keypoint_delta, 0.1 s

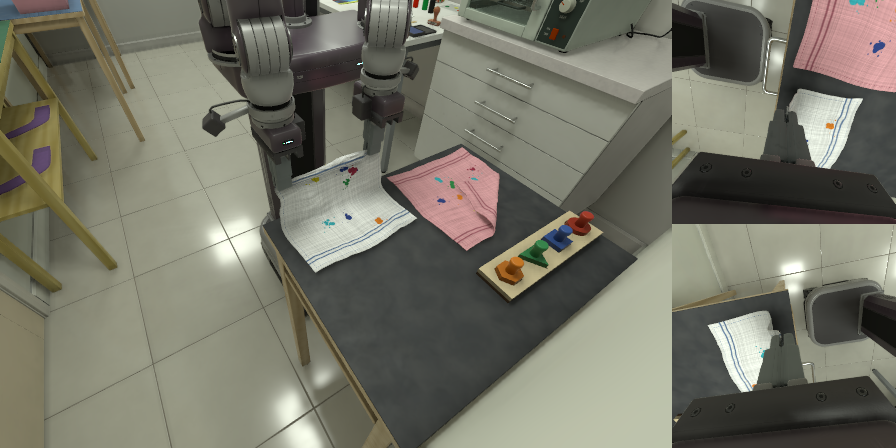R -92 369 438, 0 100 -1, -53 1 85, 3. L 81 370 552, 0 100 1, 53 1 -85, 3. Base. Camera 1256, 1 74 67, 100 -2 0

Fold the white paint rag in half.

R524519463498500502503500494 L524520462498499504503499496 B500500500
